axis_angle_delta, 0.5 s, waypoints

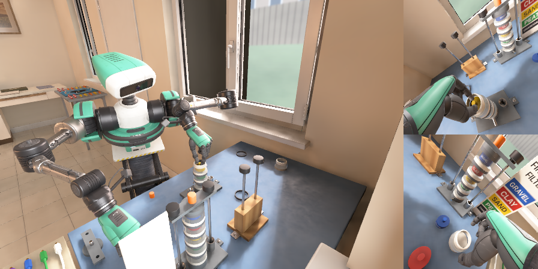R 703 -85 70, 0 0 -100, 81 59 0, 49, tips 15 3 124, 14 91 125, 6 44 74, -10 40 66, -22 39 60. L 487 204 155, 0 -2 -100, -89 -45 1, 4, tips 15 -34 124, 16 -60 125, 7 -45 62, -10 -43 56, -22 -42 51. Base. Camera 1146 -37 583, -85 33 -41, 38 92 -5

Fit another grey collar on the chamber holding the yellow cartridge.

right position: 0.0 0.0 0.0; gripper: 5.0; thumb: 0.0 0.0 0.0; index: 0.0 0.0 0.0; middle: 0.0 0.0 -0.1; ring: 0.0 0.0 0.0; little: 0.0 0.0 0.0
left position: 4.4 6.4 0.5; rotation: 0.01 0.00 -1.00 20.6; gripper: 4.6; thumb: 0.0 3.1 0.0; index: -0.1 -3.0 0.0; middle: 0.0 0.2 1.1; ring: 0.0 0.2 0.9; little: 0.0 0.2 0.6
base: 0.0 0.0 0.0
